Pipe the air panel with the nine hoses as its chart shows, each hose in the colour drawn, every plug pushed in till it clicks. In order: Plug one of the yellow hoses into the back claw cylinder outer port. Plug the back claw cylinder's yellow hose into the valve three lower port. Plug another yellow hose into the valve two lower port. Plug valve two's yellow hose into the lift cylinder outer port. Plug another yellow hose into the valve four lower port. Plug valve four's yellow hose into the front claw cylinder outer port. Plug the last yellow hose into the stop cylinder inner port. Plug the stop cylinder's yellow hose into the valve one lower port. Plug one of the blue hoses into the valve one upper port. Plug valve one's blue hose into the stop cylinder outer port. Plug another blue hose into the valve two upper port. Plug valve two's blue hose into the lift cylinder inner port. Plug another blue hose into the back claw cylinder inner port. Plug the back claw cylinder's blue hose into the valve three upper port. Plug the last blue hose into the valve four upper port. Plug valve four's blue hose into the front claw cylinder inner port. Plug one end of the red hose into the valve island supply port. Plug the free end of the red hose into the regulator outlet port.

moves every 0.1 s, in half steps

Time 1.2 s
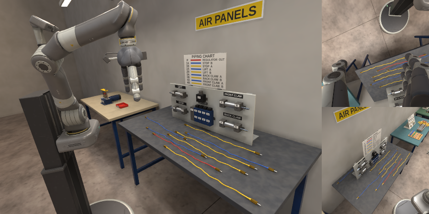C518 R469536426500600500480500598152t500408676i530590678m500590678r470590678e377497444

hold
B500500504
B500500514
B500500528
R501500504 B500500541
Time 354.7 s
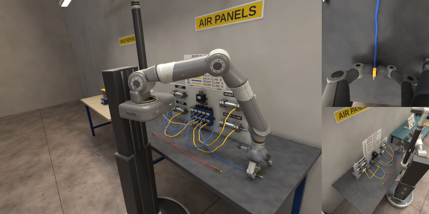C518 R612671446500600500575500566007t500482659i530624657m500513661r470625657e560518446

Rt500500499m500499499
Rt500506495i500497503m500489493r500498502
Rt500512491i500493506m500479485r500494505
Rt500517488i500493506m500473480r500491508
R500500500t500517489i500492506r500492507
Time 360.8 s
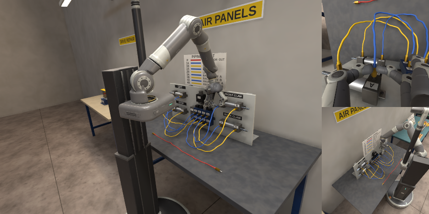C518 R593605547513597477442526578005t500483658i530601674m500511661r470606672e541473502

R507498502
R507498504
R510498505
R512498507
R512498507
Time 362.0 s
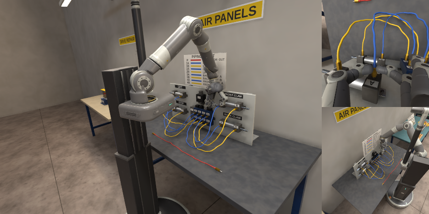C518 R594605548513596477442526577005t500483659i530601674m500512661r470607671e542474503

R499500498t500498500m500502500
R491502492502500499500t500496500m500504500
R483508484501498498500t500495500i500502499m500505500r500501499
R477508479503498497500i500512492m500505500r500508494
R480506483503498497500t500500499i500518488m500503499r500512492
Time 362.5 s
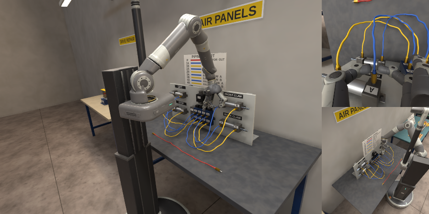C518 R591607545515597479442526577016t500478658i530607670m500517661r470606672e541472501

R488504489i500518487r500512492
Ri500512490r500516488
Ri500507494r500510492
Rt500501500r500507494
Ri500503498r500504496
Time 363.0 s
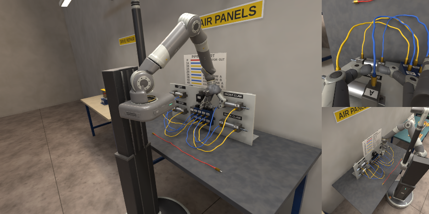C518 R590607544515597479442526577015t500480657i530624658m500518660r470622659e540471501

hold
Rm500499500r500503497
Rt500504500m500495500
hold
Rt500504500m500495500
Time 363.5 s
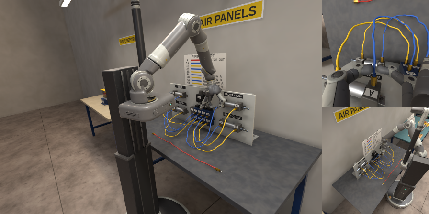C518 R590607544515597479442526577008t500483658i530625657m500514660r470621660e540471501

Rt500504500m500495500
Rm500495500
Rt500504500m500495500
Rt500504500m500495500
Rt500505500m500494500
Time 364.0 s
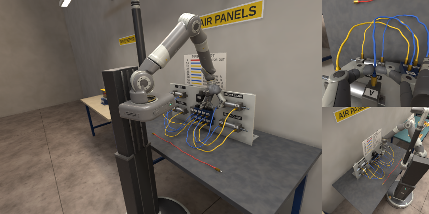C518 R590607544515597479442526577001t500486659i530625657m500510661r470621660e540471501

Rt500501499m500497498
Rt500509494i500498502m500486491r500501499
R500500500t500515490i500494505m500477484r500498502
Rt500519488i500491508m500472479r500494505
Ri500492507r500493506
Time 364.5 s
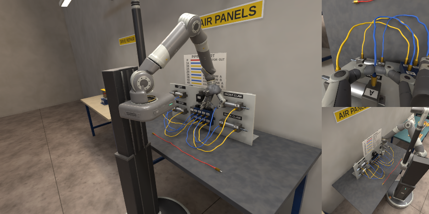C518 R590607544515597479442526577000t500488658i530618663m500507660r470617664e540471501

Ri500492506m500474481r500492506
R502500501i500492506r500494504
R506500505r500495503
R508498506i500498501r500495503
R510498507r500494504
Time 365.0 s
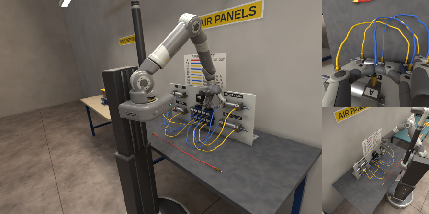C518 R591607545515597479442526577000t500489658i530608670m500507660r470607670e540471501

R514498511r500494504
R516496512i500497502
R518496511i500495503r500499500
R518496513
R521498515i500498501r500500499
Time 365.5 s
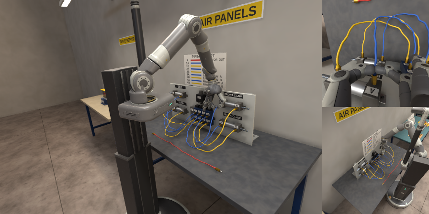C518 R592607545515597479442526577000t500489658i530603673m500507660r470603673e541472501

R521498517i500498501r500497501
R516498512r500495502
Ri500498501r500494503
Rr500494502
Ri500498501
